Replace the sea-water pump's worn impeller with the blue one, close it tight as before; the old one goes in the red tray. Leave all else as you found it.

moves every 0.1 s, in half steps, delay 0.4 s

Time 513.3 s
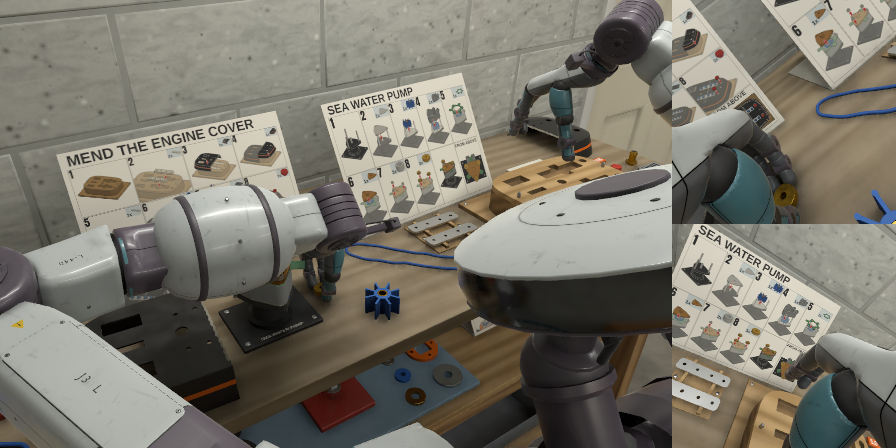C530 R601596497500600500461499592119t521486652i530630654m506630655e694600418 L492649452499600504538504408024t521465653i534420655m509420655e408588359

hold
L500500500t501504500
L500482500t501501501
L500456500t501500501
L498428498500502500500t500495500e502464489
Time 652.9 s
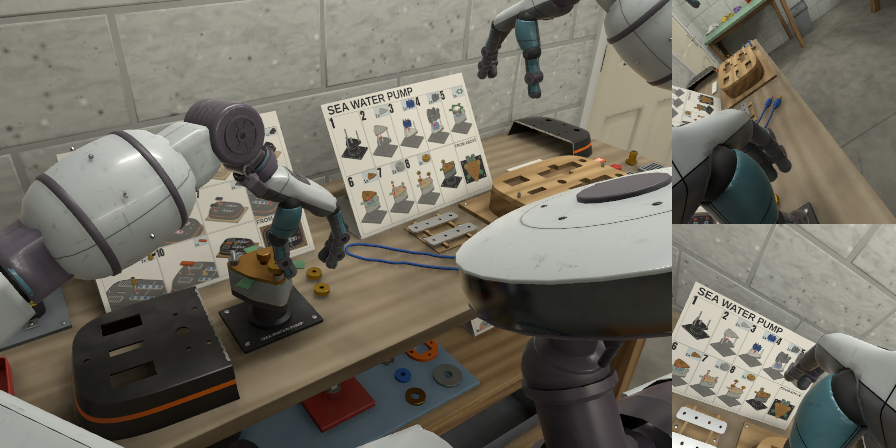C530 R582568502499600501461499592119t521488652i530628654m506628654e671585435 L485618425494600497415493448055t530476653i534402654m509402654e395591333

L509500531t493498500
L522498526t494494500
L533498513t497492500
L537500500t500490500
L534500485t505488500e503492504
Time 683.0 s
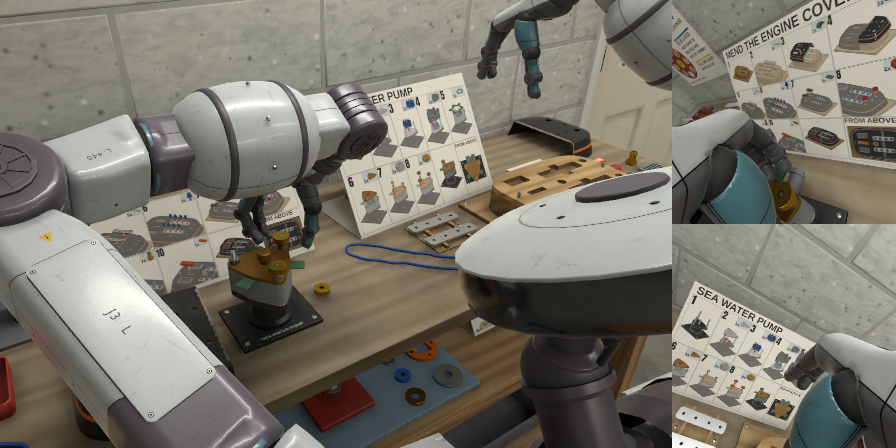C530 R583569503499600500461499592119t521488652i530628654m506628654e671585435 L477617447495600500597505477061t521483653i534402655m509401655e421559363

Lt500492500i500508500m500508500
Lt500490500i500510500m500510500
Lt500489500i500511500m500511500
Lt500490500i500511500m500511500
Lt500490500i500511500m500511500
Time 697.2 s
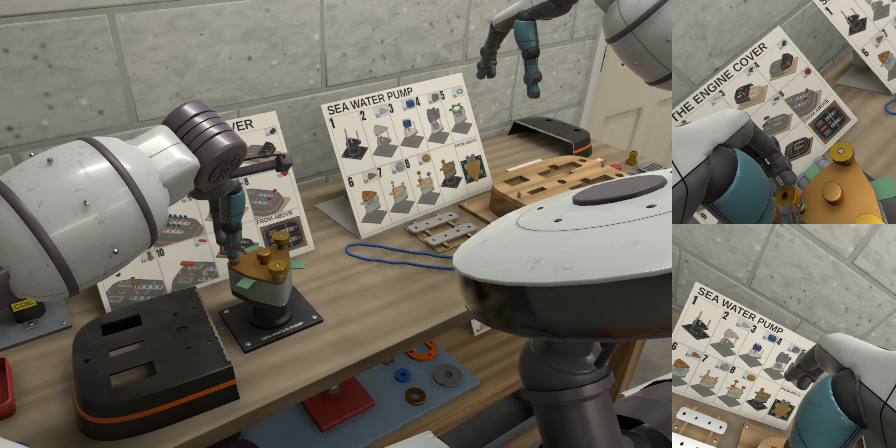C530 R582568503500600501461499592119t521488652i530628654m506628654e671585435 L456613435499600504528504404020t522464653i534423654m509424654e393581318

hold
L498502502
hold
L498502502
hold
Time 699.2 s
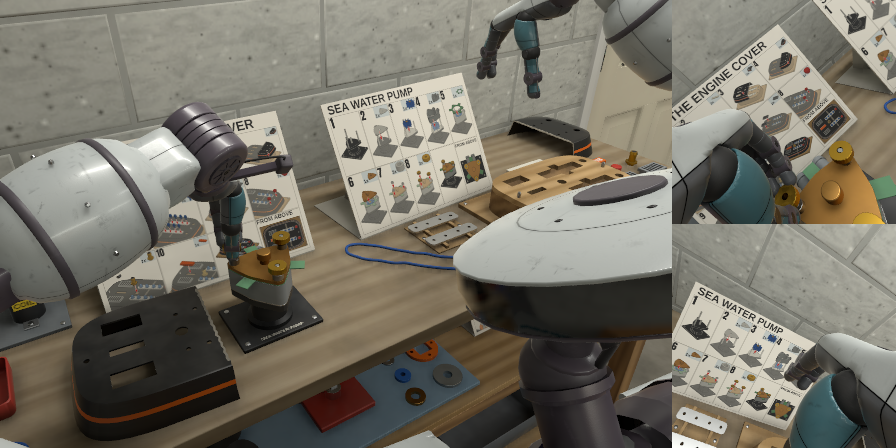C530 R582568503500600501461499592119t521488652i530628654m506628654e671585435 L456614435499600504528504404020t521464653i534423654m509424654e393582318

L504500499
L504500501
L503500504
L501502504
L501502504
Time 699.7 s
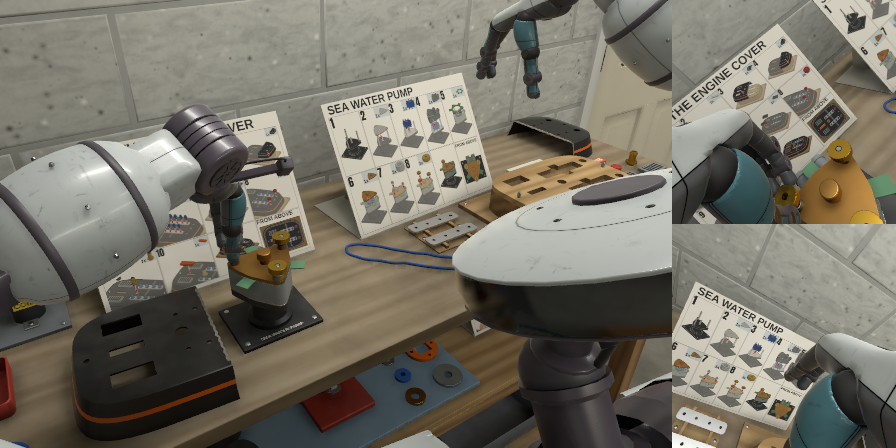C530 R582568503500600501461499592119t521488652i530628654m506628654e671585435 L456614435499600504529504404020t521464653i534423654m509424654e393582318

L499502504
hold
L496500503
hold
L498502500
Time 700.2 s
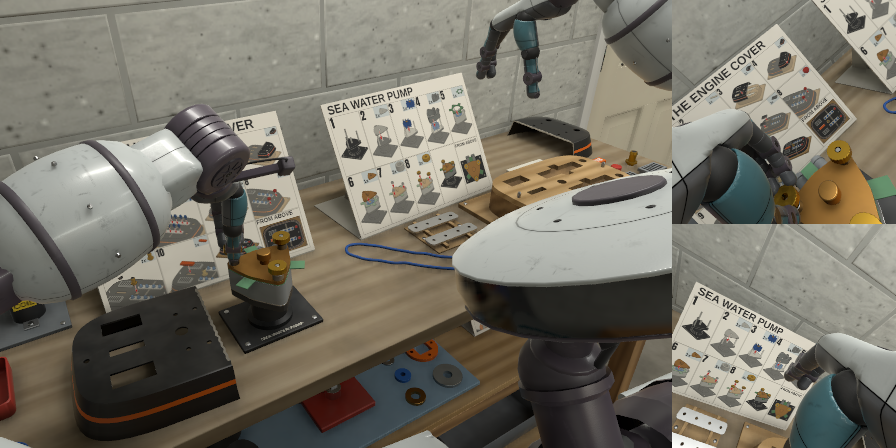C530 R582568502500600501461499592119t521488652i530628654m506628654e671585435 L457614435499600504528504404020t521464653i534423654m509424654e393582319

L500500498
L500500500
hold
hold
L500500500
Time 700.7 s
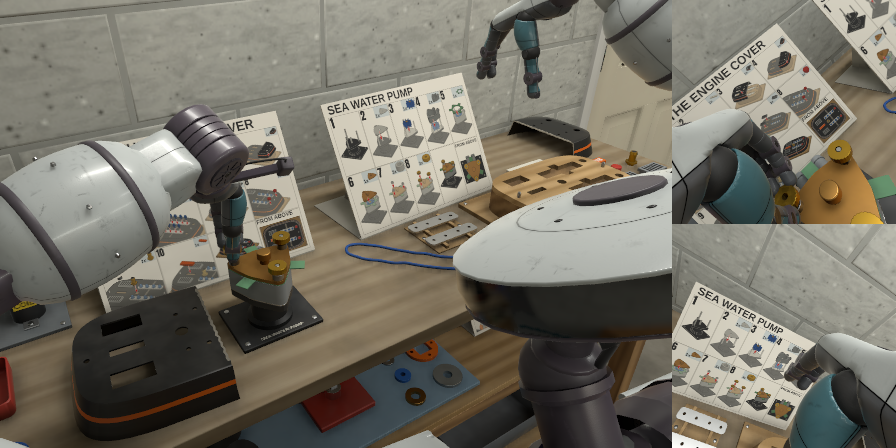C530 R582568503500600501461499592119t521488652i530628654m506628654e671585435 L456615435499600504528504404020t521464653i534423654m509424654e393582318

L500504500
L500506498
L500508498
L500508500
L500500500
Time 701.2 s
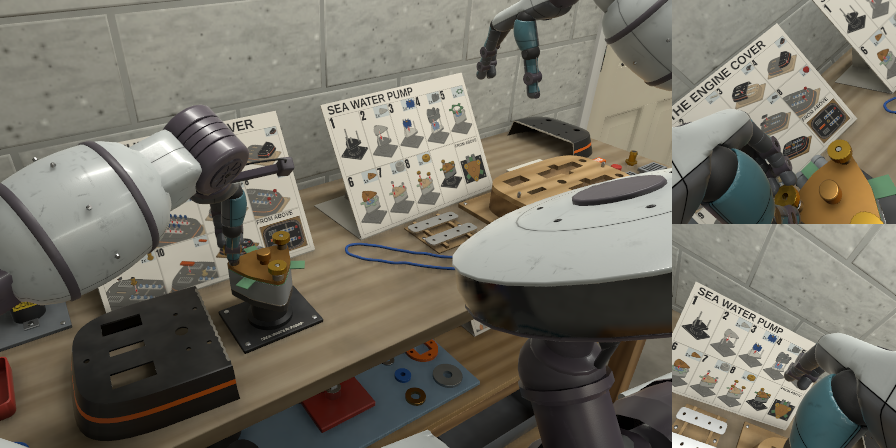C530 R582568503500600501461499592119t521488652i530628654m506628654e671585435 L456615435499600504528504404020t521464653i534423654m509424654e393582318

hold
hold
hold
hold
hold
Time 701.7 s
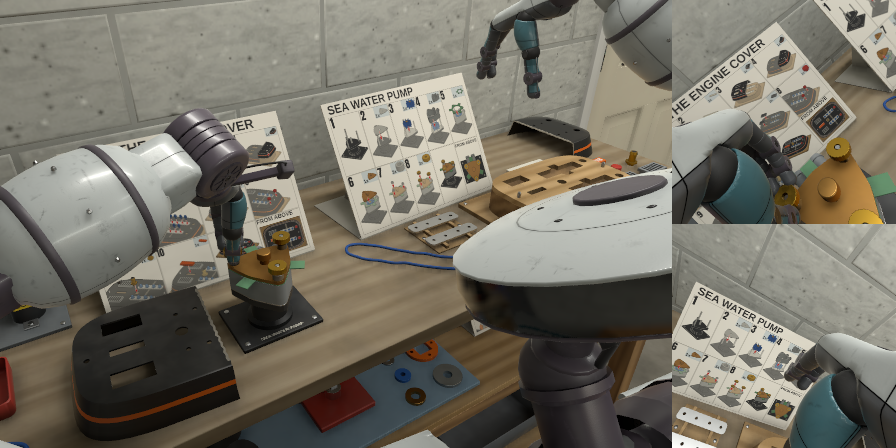C530 R582568503500600501461499592119t521488652i530628654m506628654e671585435 L456616435499600504528504404020t521464653i534423654m509424654e393583318

L500500500500526500500
L500502500500554500500
L500502500500564498500
L498500500500566498500e494520479
L500502500500566498500
L500500500502566498500
L500500500500564498500
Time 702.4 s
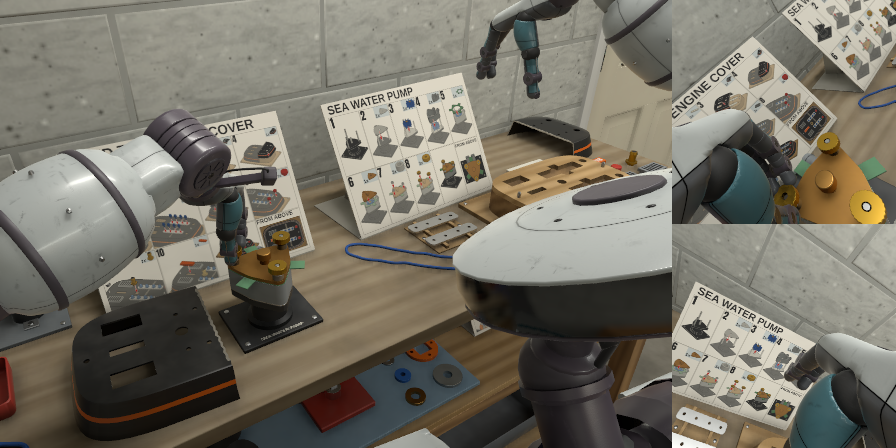C530 R582568503500600501461499592119t521488652i530628654m506628654e671585435 L456615435500600504498504400020t521464653i534423655m509424654e391587314

L500500500500560498500e503514524
L500500500500538498500
hold
L502500500500502500500
hold
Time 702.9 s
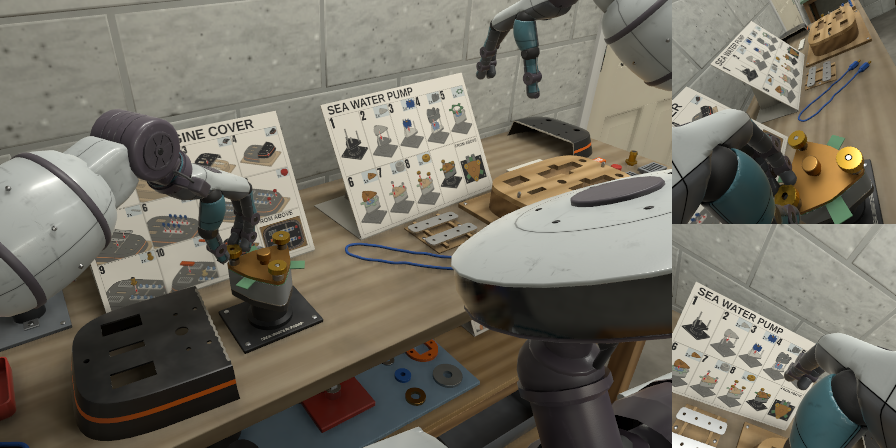C530 R582568503500600501461499592119t521488652i530628654m506628654e671585435 L456616435502600503441504419020t521463653i534423655m509424654e391592315

Lt502489497i499506498m500505498
Lt501496499i500502499m500502499
Lt500501500i500499500m500499500
hold
Li500499500m500499500
L500500500t500501500i500499500m500499500
Lt500503500i500497500m500497500
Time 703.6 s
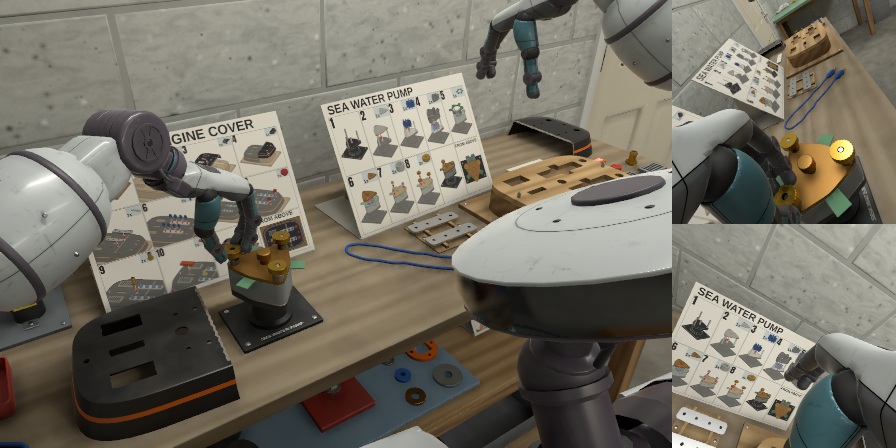C530 R582568503500600501461499592119t521488652i530628654m506628654e671585435 L456616435503600503437504423023t522465653i534422654m509423654e391592316

Lt500507500i500493500m500491500
Lt500509500i500490500m500488500
Lt500510500i500489500m500488500
Lt500511500i500489500m500489500
Li500491500m500492500
Lt500504500i500495500
hold
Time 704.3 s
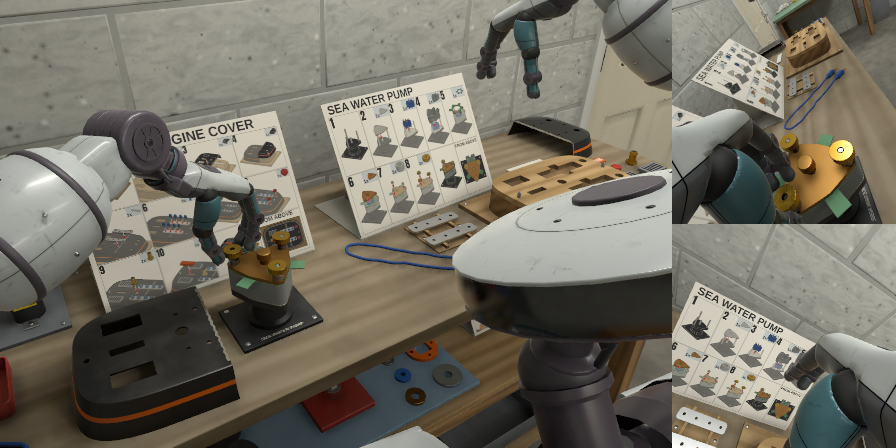C530 R582568503500600501461499592119t521488652i530628654m506628654e671585435 L456616435503600503437504423042t521474653i534412655m509411654e391592316

L500500500498494500500
L500502502494466501500
L501504506489434504500
L502506510487418507500e509460512
L503508516489414506500e514452528
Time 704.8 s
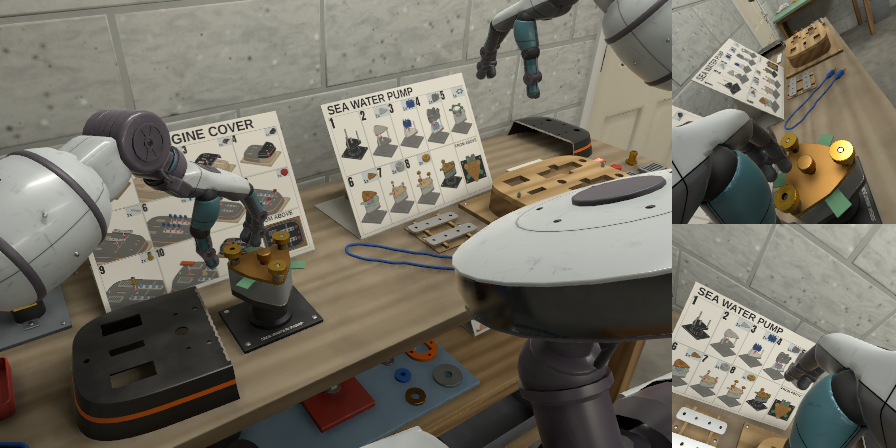C530 R582568503500600501461499592119t521488652i530628654m506628654e671585435 L456616435503600503437504422060t521482653i534402655m509402654e391592316

L493508524493434506500
L479504537496468503500
L474502540498490502500
L480502539
L496500538t501493500
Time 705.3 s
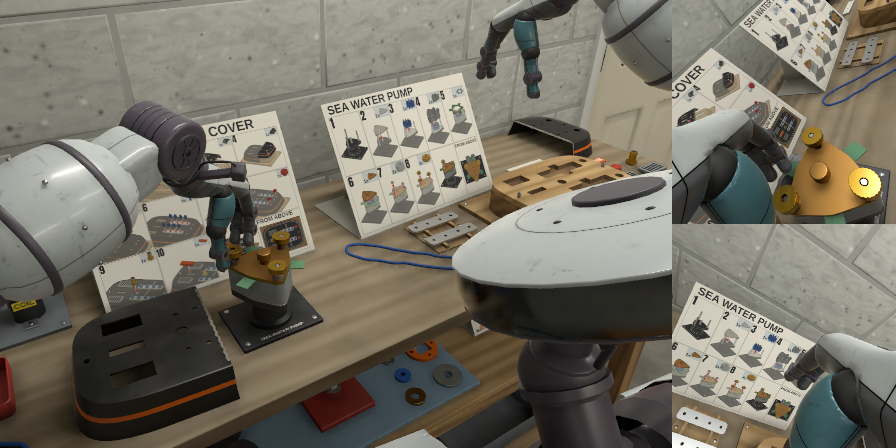C530 R582568503500600501461499592119t521488652i530628654m506628654e671585435 L456617437501600494495494400060t521482653i534402655m509402654e393584321

L513500534t502492500
L526500527t505491500e509488525
L537500513t507493501
L538500496t510496501
L535500480t513501501
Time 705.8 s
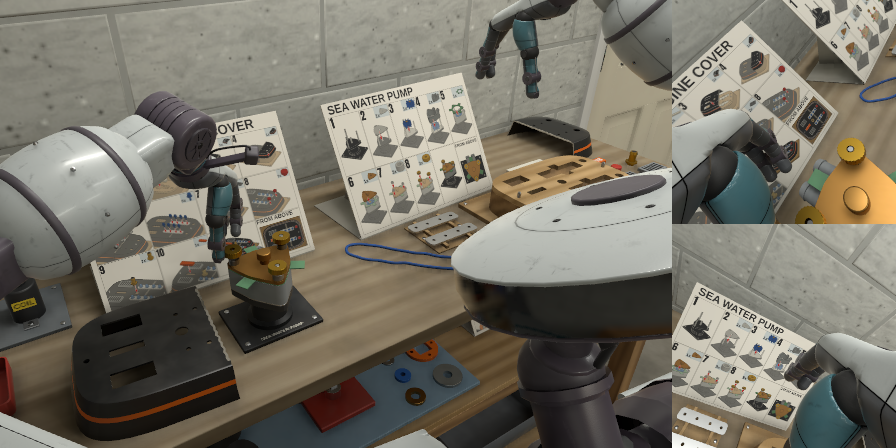C530 R581568502500600501461499592119t521488652i530628654m506628654e671585435 L452618445501600492503492400066t517488653i534402655m509402654e395583327

L524502468t510508501
L506502462t506512501
L489502466t501513501
L472502475t497511501
L467502489t494507500
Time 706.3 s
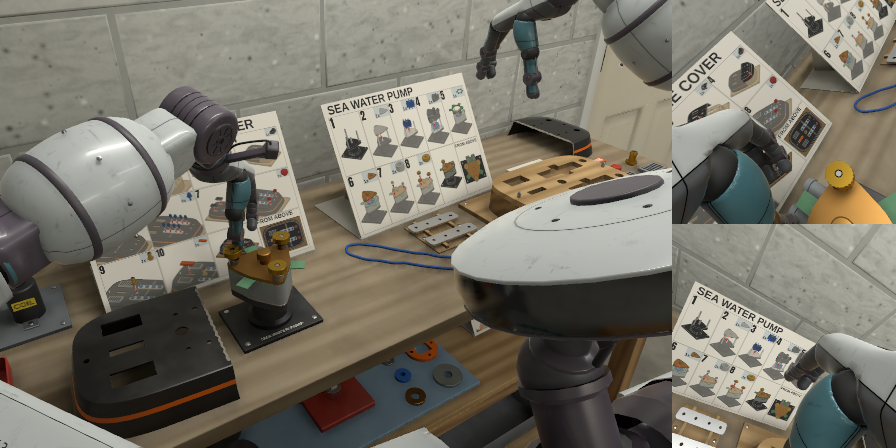C530 R582568503500600500461499592119t521488652i530628654m506628654e671585435 L460617448500600492502492400049t525471652i534402655m509402654e396581331

L464502504t492504500
L471500516t491499500e499498496
L480500529t491494500e504492511
L495500534t494491499
L511502534t498489499
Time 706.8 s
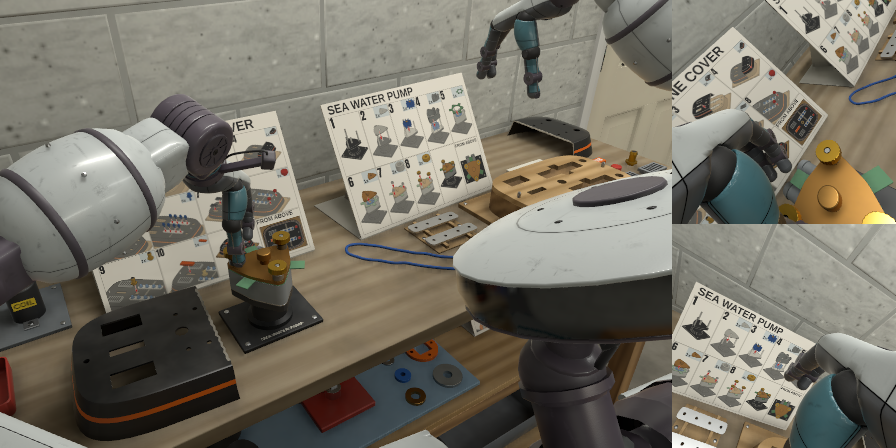C530 R582568502500600501461499592119t521488652i530628654m506628654e671585435 L455618441500600493503493400067t529489654i534402655m509402654e394584324

L524500526t502489500
L535500513t506491500
L538500496t510494501
L535502480t512500501
L524502468t512507502
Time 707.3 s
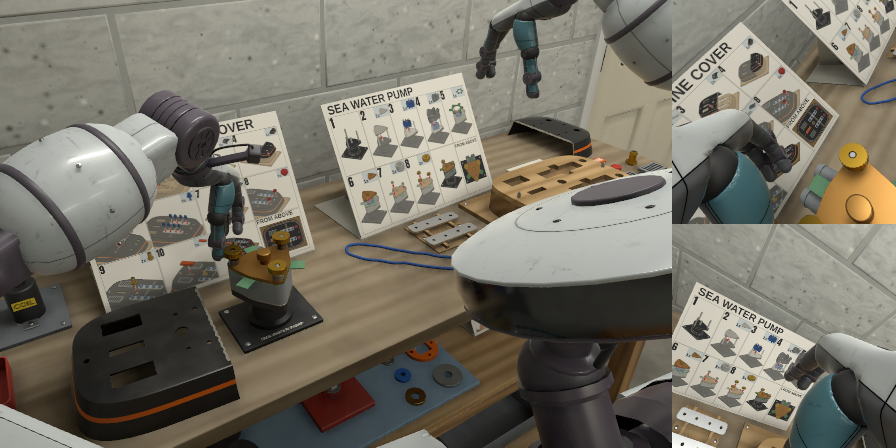C530 R581568503500600501461499592119t521488652i530628654m506628654e671585435 L453618448500600493503493400063t513485652i534402655m509402654e396582330

L508504461t509512502
L488504464t503515502
L472502473t498513501e488504462
L465500487t495509500e492502471
L464500504t492505500e494504483
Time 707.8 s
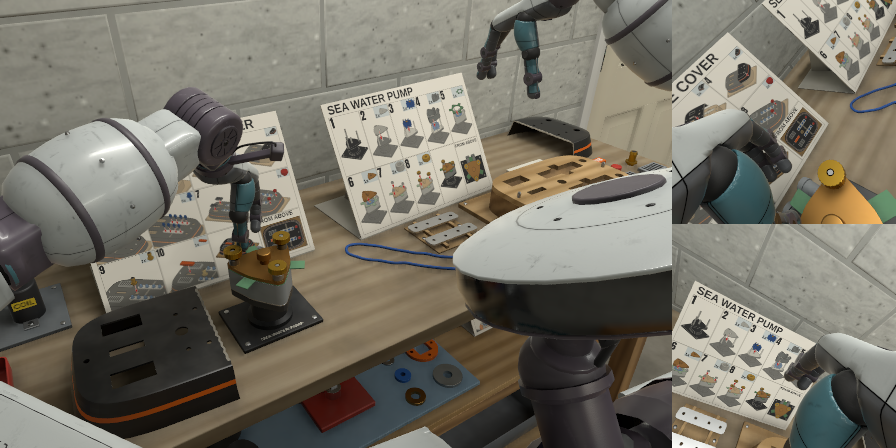C530 R582568503500600500461499592119t521488652i530628654m506628654e671585435 L461618446500600492503492400049t526471652i534402655m509402654e396582330

L471502518t491500500
L481502528t492495500
L495500534t495492499
L511500534t498490499
L524500526t503489500
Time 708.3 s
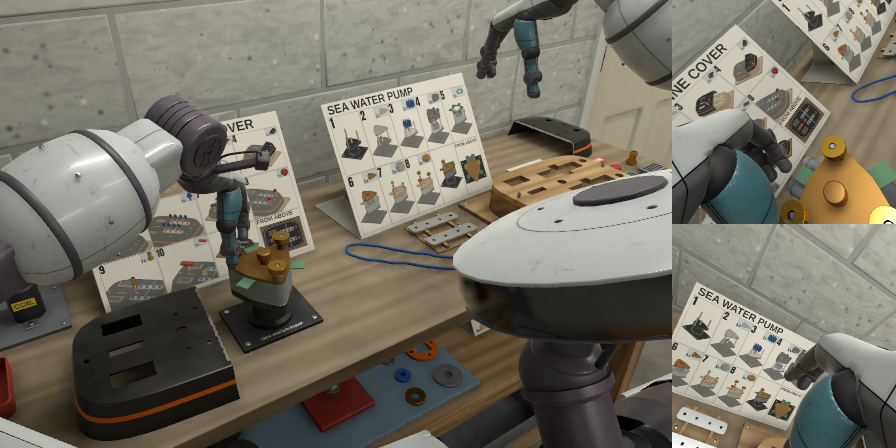C530 R582568502500600501461499592119t521488652i530628654m506628654e671585435 L454618442500600493504493400069t525491654i534402655m509402654e394583324

L535500513t507491500
L536500496t509494501
L535502482t514498501e502492500
L526502470t514506502e497492484
L510502461t511513502
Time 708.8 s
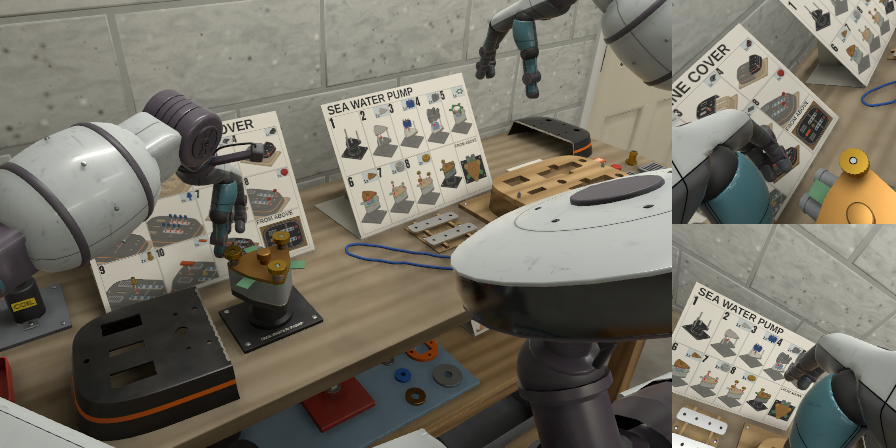C530 R581568503500600501461499592119t521488652i530628654m506628654e671585435 L454618449500600492503492400060t511482652i534402655m509402654e396583331

L490502463t505516502
L471502471t499514501
L472504483t496509500
Lt493504500
Lt493500500
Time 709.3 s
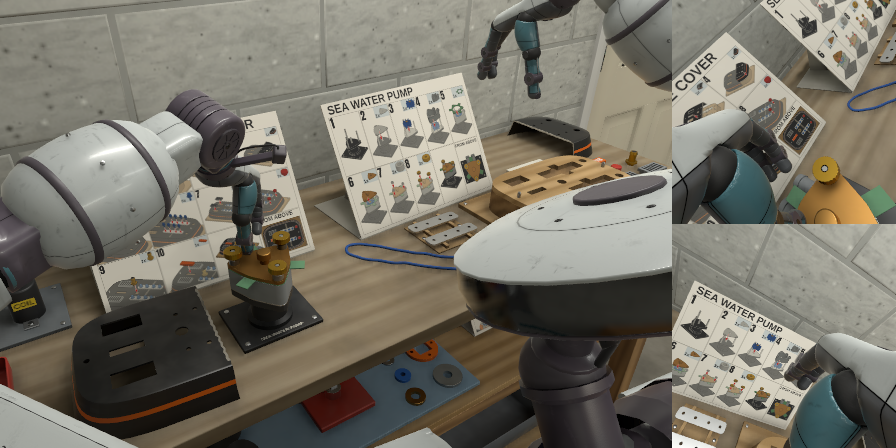C530 R583568503499600501461499592119t521488652i530628654m506628654e671586435 L461618444500600493503493400054t529476653i534402655m509402654e395582328

Lt494499500
Lt495497500
Lt496495500
L496500501t497494500
L485500507t498493500
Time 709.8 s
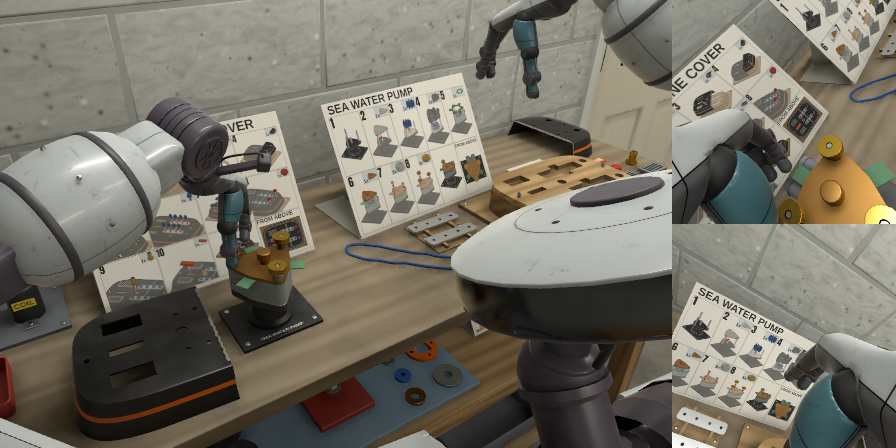C530 R582568503500600501461499592119t521488652i530628654m506628654e671586435 L456618441500600493503493400067t524489653i534402655m509402654e394583324

L474500514t498493500
L477500525t498491499
L487500533t499490499
L504500536t502490499e510488527
L521500532
